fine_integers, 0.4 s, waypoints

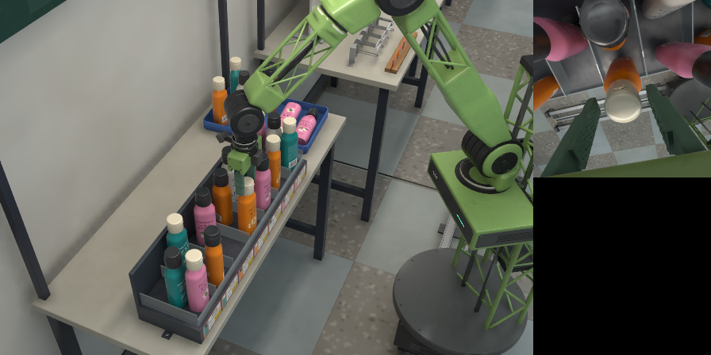R 807 65 236, 0 0 -100, -56 -83 0, 58. Base. Camera 960 1293 1374, -13 -73 -67, -99 17 0
80686,6518,23590,30002,-9207,19,5840,0,0,0

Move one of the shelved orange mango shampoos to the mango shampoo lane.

83461,4246,27675,30059,-9032,35,5839,-2,-11,-1
